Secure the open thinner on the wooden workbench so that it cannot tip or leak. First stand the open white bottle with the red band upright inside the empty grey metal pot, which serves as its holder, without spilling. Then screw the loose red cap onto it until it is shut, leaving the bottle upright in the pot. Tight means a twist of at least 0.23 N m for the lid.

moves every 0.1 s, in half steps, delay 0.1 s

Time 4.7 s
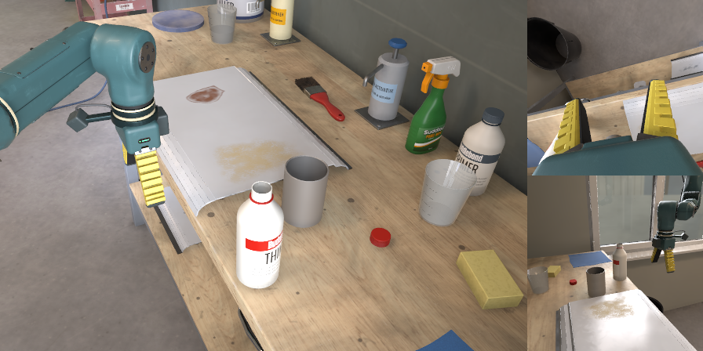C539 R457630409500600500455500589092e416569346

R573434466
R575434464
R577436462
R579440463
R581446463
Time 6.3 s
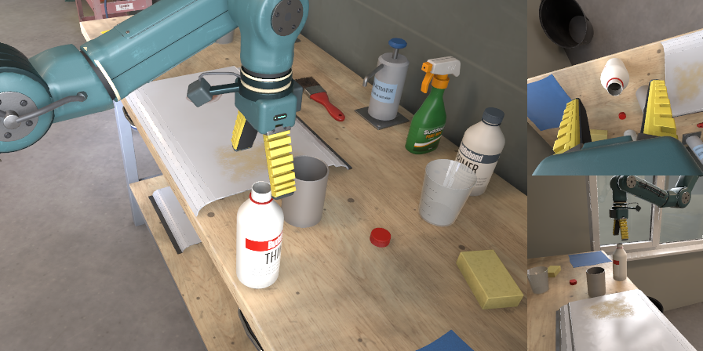C539 R502608388500600500454500589092e434564359

R502542500500500500460
R502536500500500500463
R502522498
hold
R500500500
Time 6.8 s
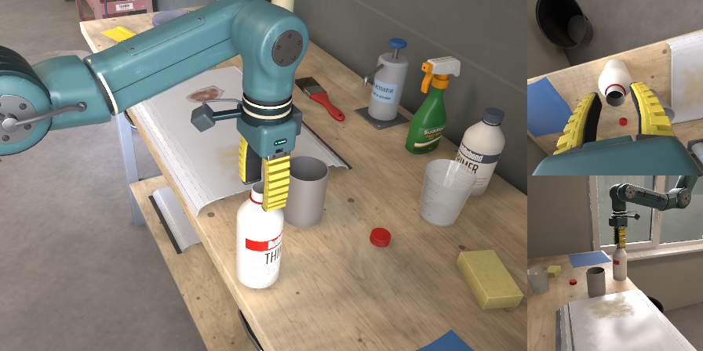C539 R502617387500600500455500589046e434565358

hold
R500500500500500500460
R500500500500500500460
R500500500500500500460
hold
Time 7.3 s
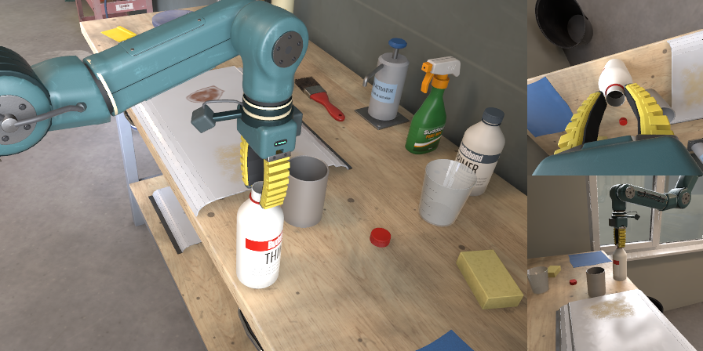C539 R502617387500600500454500589026e434565358

hold
hold
hold
hold
R504482508
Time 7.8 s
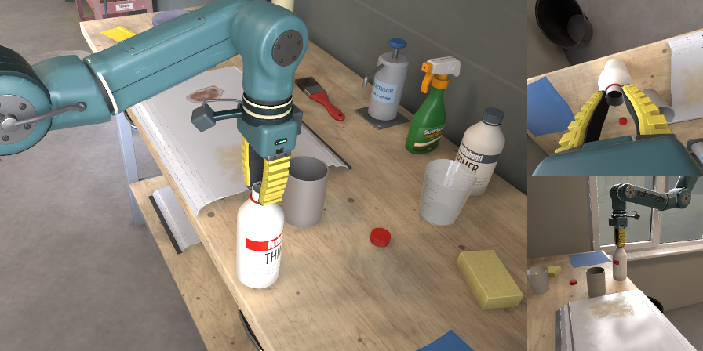C539 R502616388500600500454500589023e434565358

R509458518
R519434531
R521422535
R525418539502500500500
R529422541504500500500
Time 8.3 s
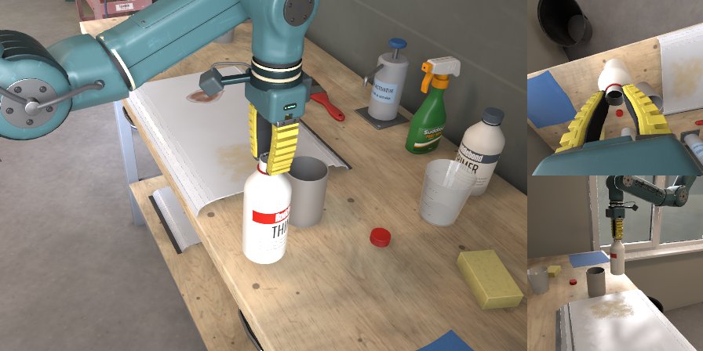C539 R506602394500600500455500589023e441560365

R533430541506500502500
R539440543508500504500
R546458552512500504500
R550478558512500504500
R552492562510500502500
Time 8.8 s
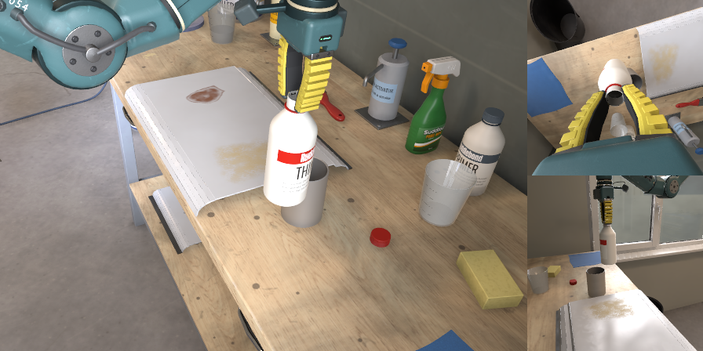C539 R517586407495600507455492589023e455549375

R550498562510500502500
R538500551508500502500
R527500537506500500500
R513500520
hold
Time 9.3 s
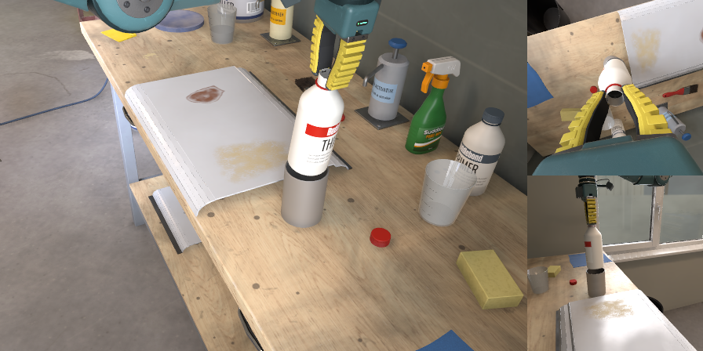C539 R527586421493599514455485588023e464540381

Re502488500
hold
hold
hold
R496512498
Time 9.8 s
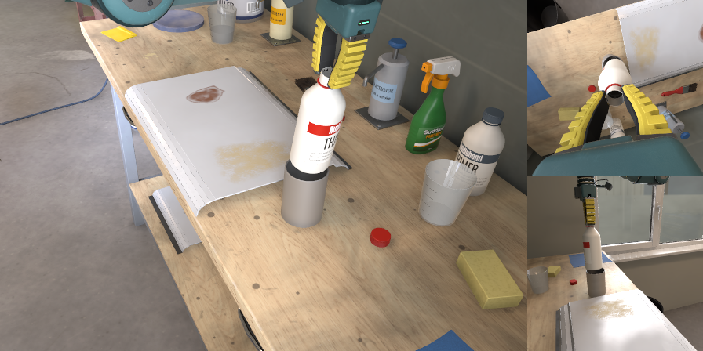C539 R527586421493599514455485588023e464540381

R492526494
R494522490500500502500
R504506488
R504506494
R498514504496500498500
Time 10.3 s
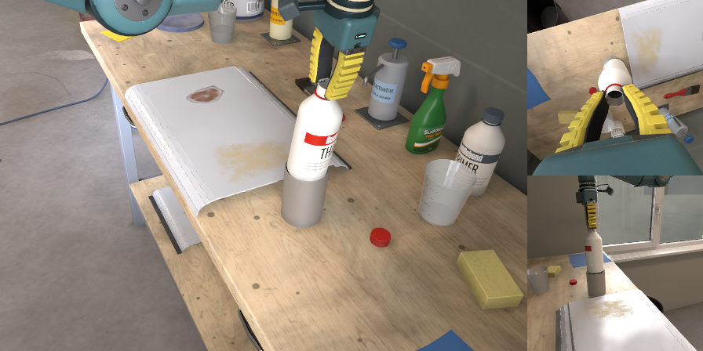C539 R527590419493599514455484588023e463542380

R491520516490500494500
R489522526484500491500
R481542527482500493500
R479560523484500493500
R491560516492500494500
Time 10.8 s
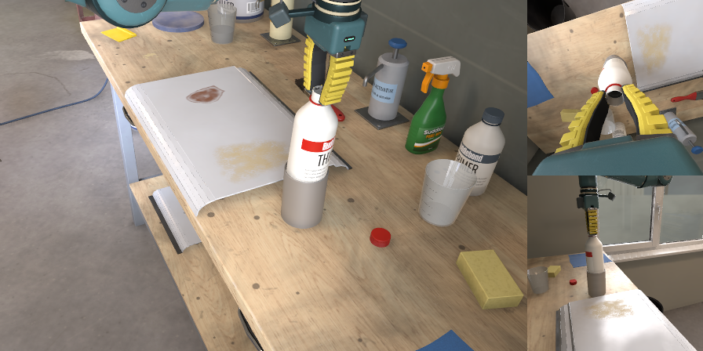C539 R524598424498600502454497589023e460541386

R498564506498500498500
R502558502
R502546502
R500530500
R500518500
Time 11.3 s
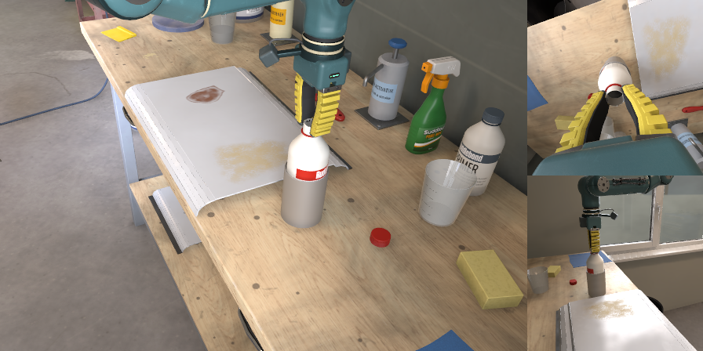C539 R523614425500600500454500589023e461540388

R500508500
hold
hold
R500502500500500500535
hold
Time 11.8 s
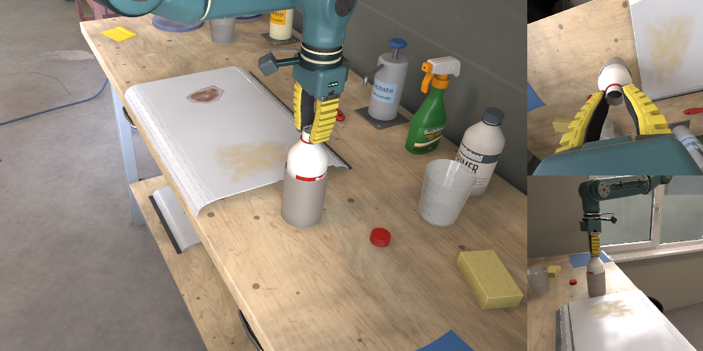C539 R523615426500600500454500589023e461540388

hold
hold
hold
hold
hold
